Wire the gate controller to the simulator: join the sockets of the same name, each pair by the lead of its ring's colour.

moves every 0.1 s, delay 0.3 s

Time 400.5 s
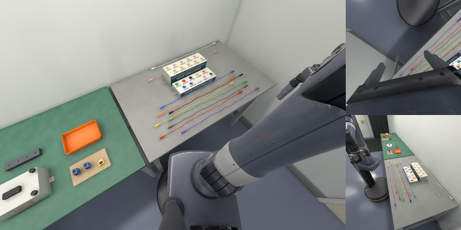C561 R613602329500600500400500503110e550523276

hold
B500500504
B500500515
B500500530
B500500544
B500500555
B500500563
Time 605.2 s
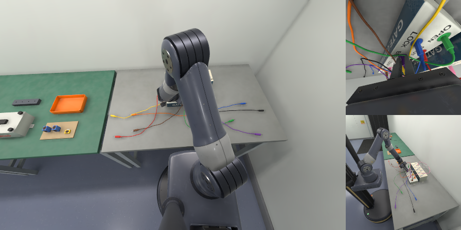C561 R514670382547574548428500570011e503549322

R501498499500500500512
hold
hold
hold
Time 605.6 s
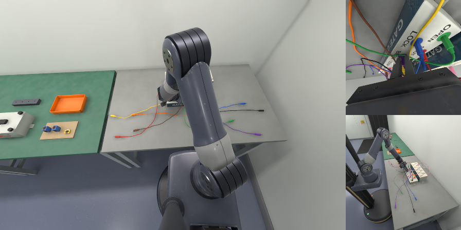C561 R514670382546575548428500570011e504549322

R500495499
R498485497
R494475492499500501500
R488467488497501503500
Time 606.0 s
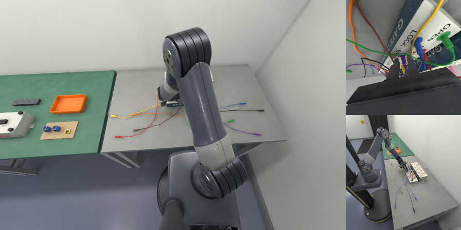C561 R514669382547575548428500570023e504548321

R481473483495504506500
R475490478491507509500
R470502475489508512500
R469506475489509513500
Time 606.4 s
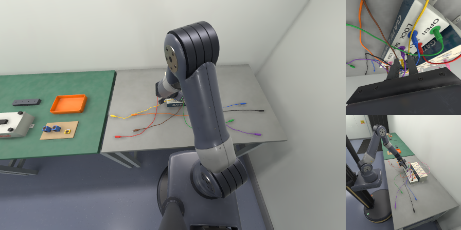C561 R511660379545576546429500570023e506542314

R469506476489509513500
R468506476489509514500
R467506475490509515500
R467506475491509515500
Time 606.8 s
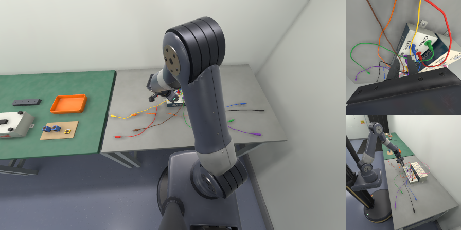C561 R496658368535590527439500579023e505539308

R468505476491509515500
R468505477492508516500
R467505477492508516500
R467504476492509516500
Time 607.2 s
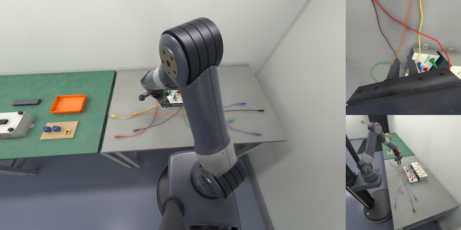C561 R482661357517598510450500587023e504538307

R467504477493509516500
R467504477494509517500
R467504477494509517500
R467503477494509517500
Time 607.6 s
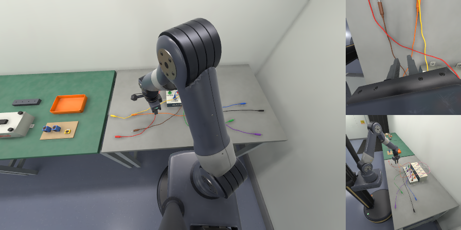C561 R469663348497600499460500592023e503538306

R467503478495509517500
R467503478496509517500
R469502479497508516500
R472501482497508515500
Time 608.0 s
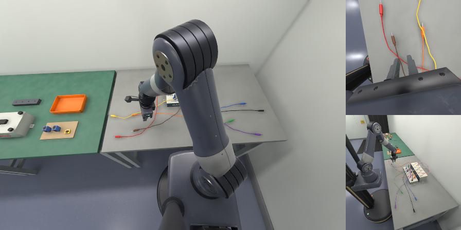C561 R454664339472596492473500596023e501538305

R474501483498507515500
R474501483498507515500
R474501484498507514503
R474500485499507514500
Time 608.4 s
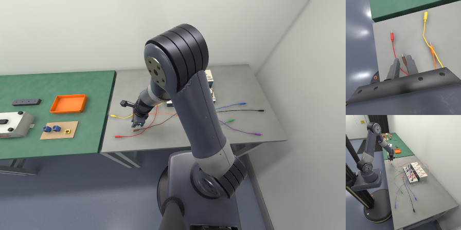C561 R438665329447585493487500599023e496540304

R477504487500506512500
R481511490500505510500
R487514495500504507500
R493512498
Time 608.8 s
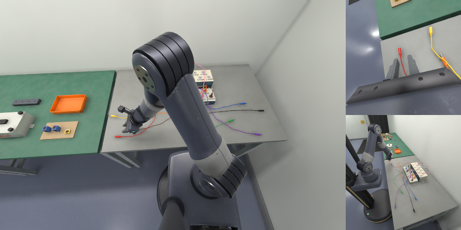C561 R428666323433574497495500600026e491543304

R498507499
R500504500
R500502500
hold
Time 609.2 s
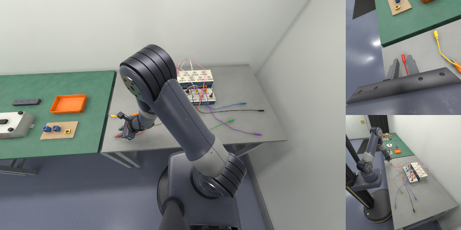C561 R422671320426567501501500600026e483550305

hold
hold
R495507499500500500494
R489515497
R488519497500501500500
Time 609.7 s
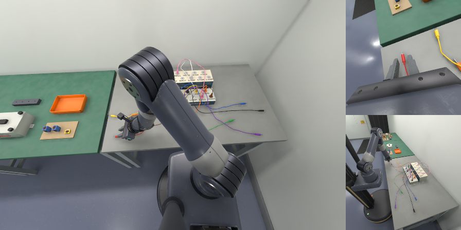C561 R421673320426567501501500600026e482551306

R491517498
R495514499
R497510499
R499505499
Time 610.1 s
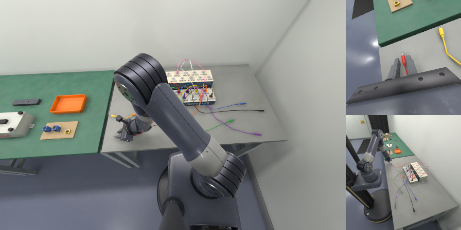C561 R417679319426567501502500600020e476558307

hold
R500502500
R500502500500500500481
hold
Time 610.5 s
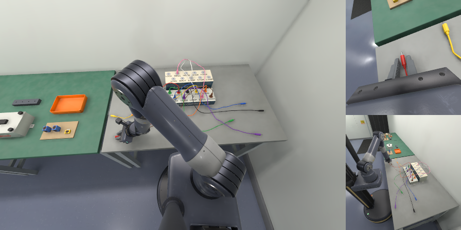C561 R416683319425567502502500600019e474560307

hold
hold
hold
hold
